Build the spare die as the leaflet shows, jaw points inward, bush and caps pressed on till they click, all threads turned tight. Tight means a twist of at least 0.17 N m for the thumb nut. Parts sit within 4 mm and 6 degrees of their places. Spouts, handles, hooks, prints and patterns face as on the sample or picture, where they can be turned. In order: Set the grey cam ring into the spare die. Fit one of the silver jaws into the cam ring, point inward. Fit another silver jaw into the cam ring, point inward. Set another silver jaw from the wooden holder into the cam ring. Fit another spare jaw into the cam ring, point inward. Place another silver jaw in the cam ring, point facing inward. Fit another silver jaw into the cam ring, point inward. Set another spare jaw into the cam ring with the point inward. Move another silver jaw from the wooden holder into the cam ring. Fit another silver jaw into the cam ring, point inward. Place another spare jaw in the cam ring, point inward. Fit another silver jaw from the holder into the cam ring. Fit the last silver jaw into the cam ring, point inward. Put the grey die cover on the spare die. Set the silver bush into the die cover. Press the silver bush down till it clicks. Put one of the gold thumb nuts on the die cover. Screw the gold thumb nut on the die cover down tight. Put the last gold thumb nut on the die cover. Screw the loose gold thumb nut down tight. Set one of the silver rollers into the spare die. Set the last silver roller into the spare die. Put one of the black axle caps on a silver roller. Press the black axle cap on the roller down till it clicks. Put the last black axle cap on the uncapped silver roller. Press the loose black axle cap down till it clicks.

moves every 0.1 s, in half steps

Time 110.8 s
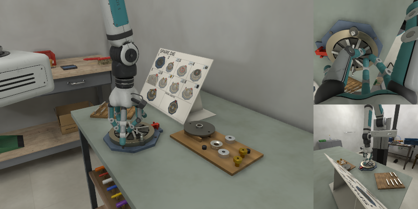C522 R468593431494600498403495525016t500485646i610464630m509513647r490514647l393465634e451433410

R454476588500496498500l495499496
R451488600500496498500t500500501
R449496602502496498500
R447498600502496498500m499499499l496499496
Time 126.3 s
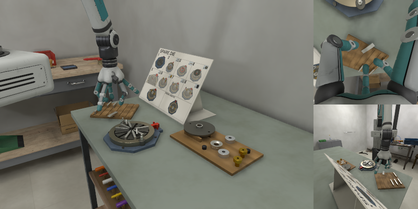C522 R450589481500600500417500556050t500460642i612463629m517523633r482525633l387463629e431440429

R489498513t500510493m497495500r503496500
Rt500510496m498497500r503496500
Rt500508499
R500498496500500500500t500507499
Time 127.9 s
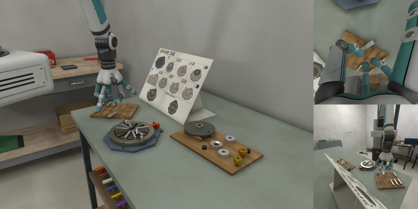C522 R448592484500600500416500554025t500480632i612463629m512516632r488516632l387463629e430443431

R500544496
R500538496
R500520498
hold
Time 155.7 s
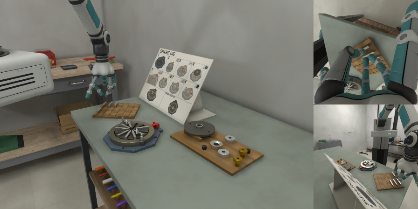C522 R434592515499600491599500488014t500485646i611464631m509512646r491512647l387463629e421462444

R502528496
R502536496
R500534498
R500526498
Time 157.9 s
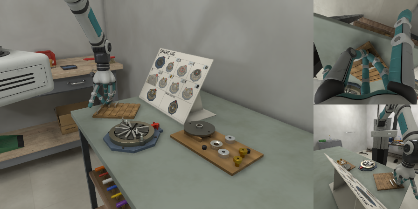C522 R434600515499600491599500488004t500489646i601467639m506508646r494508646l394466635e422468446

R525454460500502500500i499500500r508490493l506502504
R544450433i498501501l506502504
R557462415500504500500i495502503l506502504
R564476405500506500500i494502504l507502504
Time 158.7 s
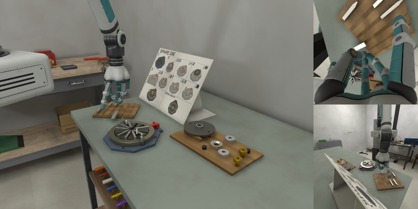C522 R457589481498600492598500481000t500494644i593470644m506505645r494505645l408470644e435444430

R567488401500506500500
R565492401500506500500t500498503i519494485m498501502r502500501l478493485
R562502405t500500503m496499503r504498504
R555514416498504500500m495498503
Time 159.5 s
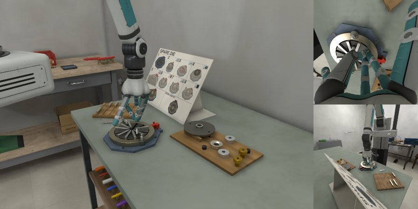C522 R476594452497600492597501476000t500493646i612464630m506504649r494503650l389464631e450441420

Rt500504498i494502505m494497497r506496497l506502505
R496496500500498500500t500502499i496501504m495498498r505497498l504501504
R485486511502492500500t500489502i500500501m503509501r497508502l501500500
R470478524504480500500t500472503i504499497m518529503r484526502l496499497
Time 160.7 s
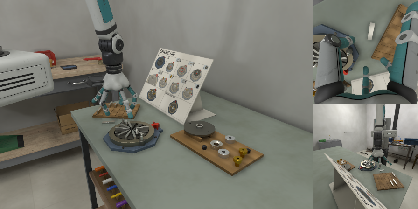C522 R456591469501600508560493580089t500447646i611464631m531543647r469542647l387463629e436436424

R457504533511420489500
R457510531509432489500
R466524525506456495500
R479534516504480498500
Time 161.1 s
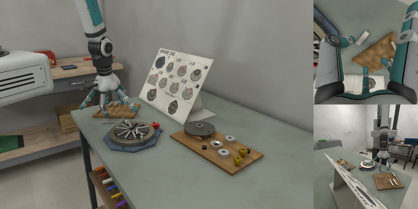C522 R447594476502599515514485598090t500447646i612464630m531543647r469543647l387463629e432439428

R492524505
hold
hold
hold
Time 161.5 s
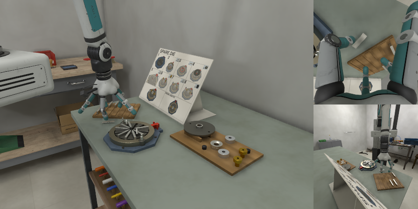C522 R446597477502599516512484598090t500447646i612464630m531543647r469543647l387463629e431441430

R500510502
R502522504
R502528502
R502526500
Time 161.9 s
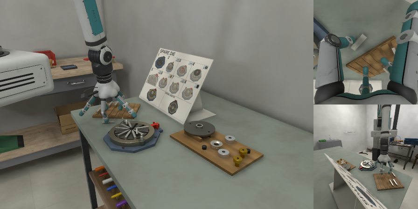C522 R446601478502599515512484598090t500447646i612464630m531543647r469543647l387463629e432445432

R501514508
R503502514
R502498520502500498500
R502498520504500498500
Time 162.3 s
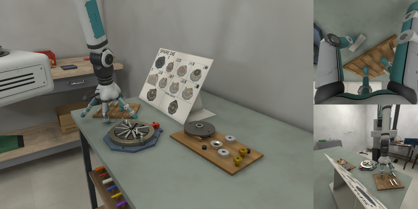C522 R447603482502599516512484598090t500447646i612464630m531543647r469543647l387463629e432447434

R502498520
R504498520
R504498520504500500500
R502496518
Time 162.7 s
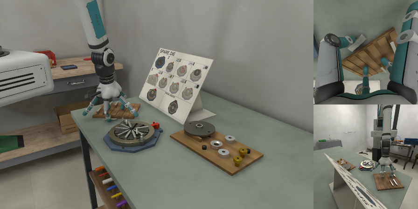C522 R447603487502598518512482598090t500446646i612464630m531543647r469543647l387463629e432449435

R503498514
R501498510
R501494506
R502492504
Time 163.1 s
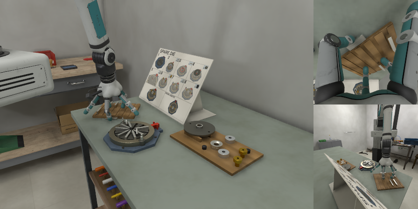C522 R448603489502598518512482598091t500445647i612464630m531543647r469543647l387463629e432449435

R502490504t500502500
R502490504t500503500
R501492506
R501492506t500504500
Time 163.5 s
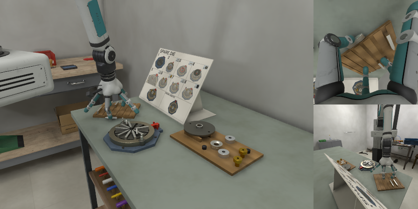C522 R448601491502598518512481598091t500445647i612464630m531543647r469543647l387463629e431449435

R501494506
R501494506
R501494506t500503500
R501494506
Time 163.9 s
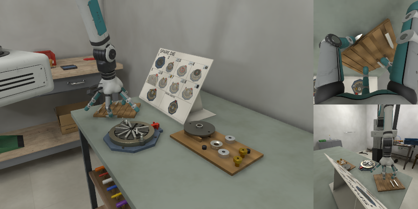C522 R448600493502598518512481598089t500448647i612464630m531543647r469543647l387463629e431449435

R502494502
R500492496
R503486492t500499500
R509480491t500498500
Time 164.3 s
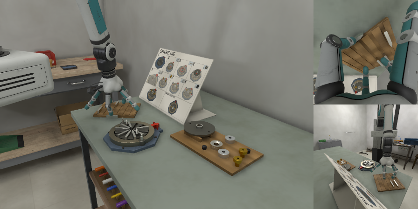C522 R448598493502598519512481598088t500449647i612464630m531543647r469543647l387463629e431447434

R523482490
R535486487t500498500
R537494487
R533500487
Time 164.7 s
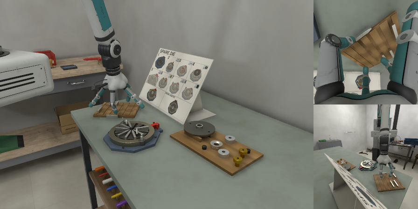C522 R455596491502598519512481597089t500447647i612464630m531543647r469543647l387463629e435446432

R519502492
R506500495
hold
hold
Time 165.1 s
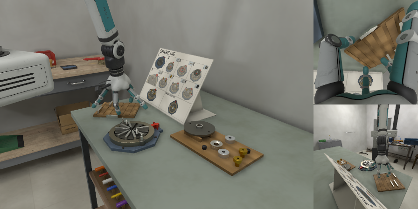C522 R457596490502598519512481598089t500447647i612464630m531543647r469543647l387463629e436446431

R502510504
R501524508
R502528504502498500500
R500524500
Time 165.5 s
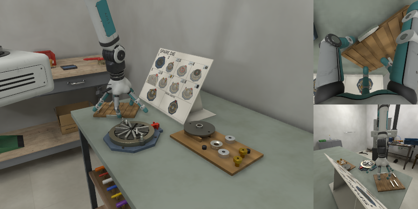C522 R457601491502598519511481598090t500447647i612464630m531543647r469543647l387463629e437450434

R502512504
R501504512500500500500
R502498518
R504498520
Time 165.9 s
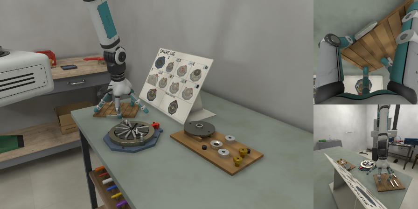C522 R457603495502598519511481598091t500445647i612464630m531543647r469543647l387463629e437452435

R504498522
R502496520t500502500
R501486508
R500474496t500503500
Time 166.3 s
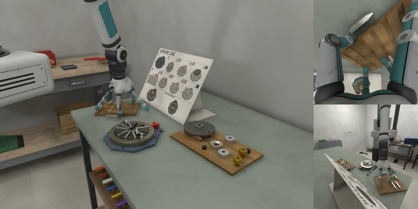C522 R458602498502598519511481598090t500446647i612464630m531543647r469543647l387463629e436454436

R501462492
R501460492t500501500
R500472496t500499500
hold
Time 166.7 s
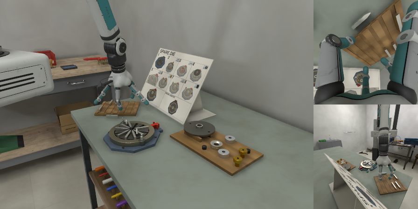C522 R458594497502598519511481597089t500448647i612464630m531543647r469543647l387463629e436448433

hold
hold
R495496484496500500500t500502500i501499499m499498500r501499500
R489494469492500501500t500506500m497496500r503496500
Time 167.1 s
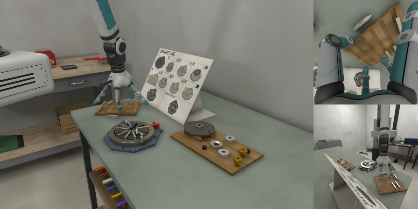C522 R458595496502598518511482598089t500447647i612464630m531543647r469543647l387463629e435448433

R483494460488500503500t500509500m495493500r505493500
R483496458484500503500t500511500i501500499m494491500r507491500
R484500456480500502500t500511500m493490500r507490500
R485506459482500500500t500511500m493490500r507490500
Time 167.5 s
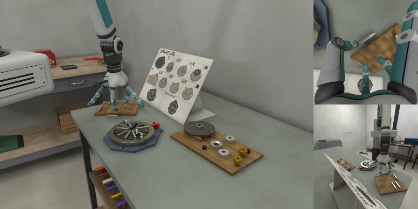C522 R454594487500600506511494599068t500459647i612464630m525534647r475534647l387463629e434446432

R489514467488500501500t500511500m493490500r507490500
R492518475494500501500t500511500m493490500r507490500
R497512486t500512500m493490500r507490500
Rt500512500m493490500r507490500
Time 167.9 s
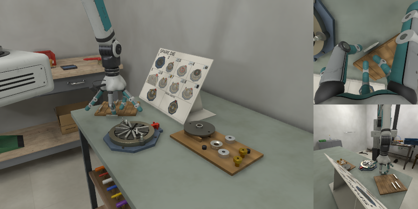C522 R452598482500600500511500599037t500474647i611464631m516521647r484522647l387463629e434447433

R500498498t500512500m492490500r507490500
Rt500502499m498498499r501498499
Rt500507497i500500499m496494497r504495497l502501502
Rt500503500i502499498m498497500r502498500l500500501
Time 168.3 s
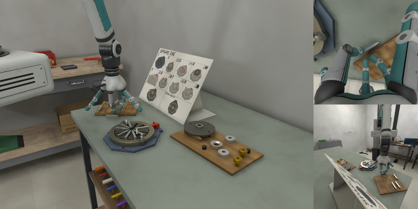C522 R452598482500600500511500599020t500483645i610464632m511515646r489515646l388464630e434447433

Rr502497501
Rt500501501i503499497m498498501r502498501
Rt500503498m498497498r502498498
Rt500501500m499499500r501498500l499500499
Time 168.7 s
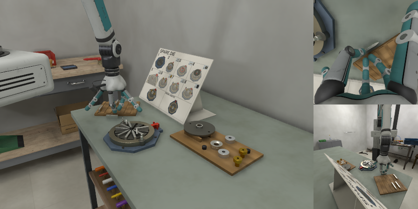C522 R452598482500600500511500599012t500487646i611464631m508511646r491512646l388464630e434447433

Ri502499498
Ri503499497m500500501
Rl498499498
Ri501500499
Ri501500499
Ri502500498l499500499
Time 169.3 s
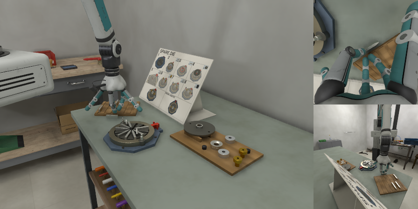C522 R452598482500600500511500599013t500486647i611464631m508511647r491512647l387464629e434447433

hold
hold
R500512496i503499497
R498526496l498499498
R500530498l498499498
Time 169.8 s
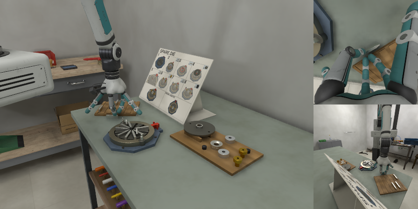C522 R451601482500600500511500599013t500486647i612464630m508511647r491512647l388464630e434449434

R500524500500500500500
R500514496i502499498l500500499
hold
hold
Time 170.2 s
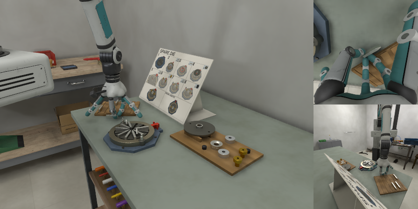C522 R452604482500600500511500599012t500486647i613463629m508511647r491511647l388464630e434452436

Ri500500499
Rt500502500m499498500r502498500
Rt500505500m497496500r504496500
Rt500505500
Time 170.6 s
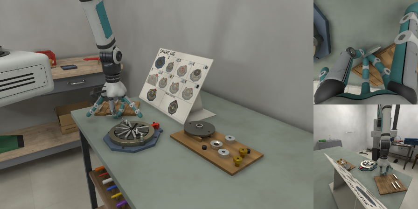C522 R452604482500600500511500599008t500488647i609465632m507509647r493510647l388464629e434452436

Rt500506500m496495500r504495500
Rt500503498m497497498r502497498
Rt500508495i502499498m495494495r505494495l501500501
Rt500513491i499500501m492490491r507490491l503501503
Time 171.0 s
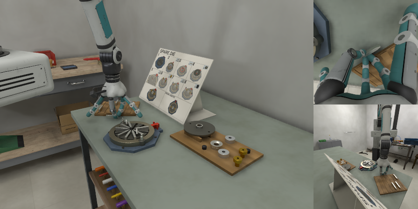C522 R452604482500600500511500599006t500489648i609465633m507508648r493509648l388464629e434452436

Rt500514491i496501503m492489492r508490492l505502505
R500496498i495502504l506502505
R500482498i494502504l506502505
R502464494t500513492i494502504l506502505
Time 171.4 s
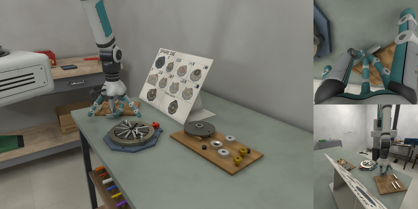C522 R452602482500600500511500599004t500490646i602467638m506508647r494508647l394466635e434451435

R509440485i494502504m492489492l506502504
R520424472500502500500i493502504l506502504
R534430453500504500500i493502504l507502504
R548450436500506500500i494502503l506502504
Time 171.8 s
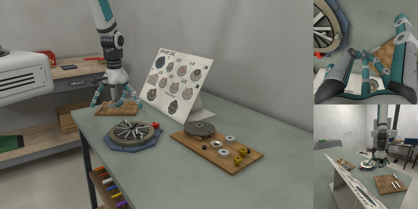C522 R456589477500600500513500599004t500490647i596469642m506508647r494508647l400468639e435440427

R556472426498508500500i495502503l506502503
R559488423498508500500i495502502l505501503
R559496421500506500500l505501503
R559498419500506500500
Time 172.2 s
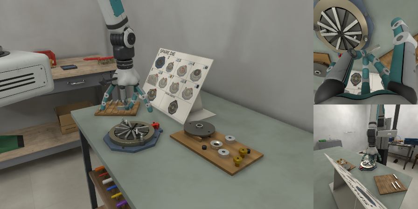C522 R470586458500600500519500598004t500490647i589471645m506508647r494508647l407470643e442434418

R559500419500508500500l504501502
R559502419500508500500
R559512423498506498500
R552524428498504498500
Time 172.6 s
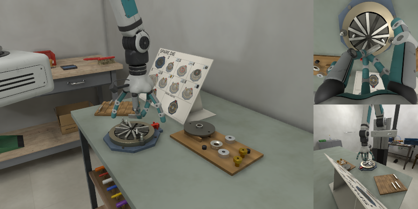C522 R482588441500600500523500597004t500490647i589471645m506508647r494508647l410471644e451433410

R536536451
R518538473
R505524488
R500506496
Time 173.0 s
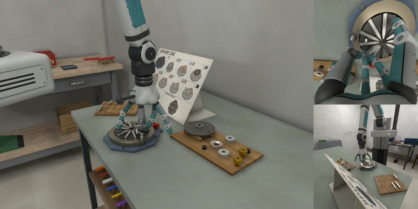C522 R486594436500600500524500597004t500490647i589471645m506508647r494508647l410471644e457437409

hold
hold
hold
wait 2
R498500500
